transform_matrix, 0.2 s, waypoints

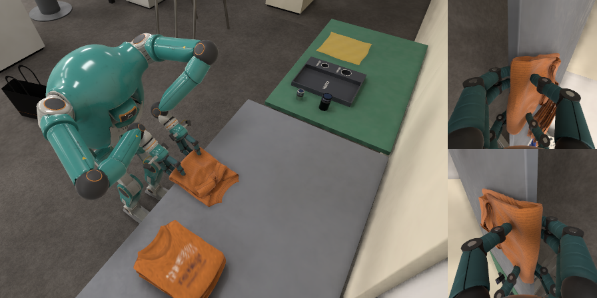R 462 -70 18, 75 4 -66, -66 1 -75, 35, tips 0 -26 145, 12 26 147, -12 26 147. L 459 47 20, 76 -6 -65, 65 3 76, 27, tips 0 21 144, 12 -23 146, -12 -23 146. Base. Camera 972 -529 1000, -34 53 -78, 84 54 0
right matrix: 0.022 -0.659 0.752 0.462 -0.999 0.012 0.040 -0.070 -0.036 -0.752 -0.658 0.018; gripper: 0.035; thumb: 0.000 -0.026 0.145; index: 0.012 0.026 0.147; middle: -0.012 0.026 0.147
left matrix: 0.023 0.649 0.761 0.459 0.998 0.031 -0.056 0.047 -0.060 0.760 -0.647 0.020; gripper: 0.027; thumb: 0.000 0.021 0.144; index: 0.012 -0.023 0.146; middle: -0.012 -0.023 0.146
base: 0.000 0.000 0.000

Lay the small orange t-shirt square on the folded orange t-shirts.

right matrix: 0.028 -0.656 0.754 0.462 -0.999 0.007 0.042 -0.070 -0.033 -0.755 -0.655 0.018; gripper: 0.026; thumb: 0.000 -0.022 0.145; index: 0.012 0.021 0.146; middle: -0.012 0.021 0.146
left matrix: 0.023 0.649 0.761 0.458 0.998 0.031 -0.056 0.047 -0.060 0.760 -0.647 0.020; gripper: 0.023; thumb: 0.000 0.019 0.144; index: 0.012 -0.020 0.146; middle: -0.012 -0.020 0.146
